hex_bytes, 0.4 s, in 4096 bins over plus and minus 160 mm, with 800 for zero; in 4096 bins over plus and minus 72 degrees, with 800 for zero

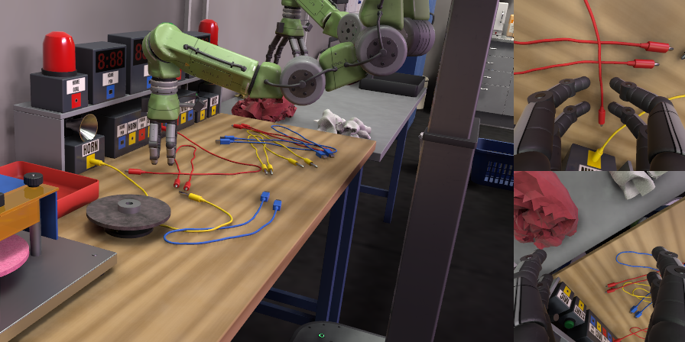R 122 272 1911, 0 100 0, 62 0 -78, 126, tips 18 -74 147, 18 74 147, -18 74 147, -18 -74 147. L -178 415 1270, 3 100 0, 6 0 -100, 23, tips 18 20 146, 18 -19 147, -18 -20 146, -18 20 146. Base. Camera 461, 3 32 95, 100 -9 0

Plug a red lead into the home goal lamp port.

80080080080080080000080080080080080080080080080080080080082A81E77B802801777D0B800800800800800800800800800800800800800800800
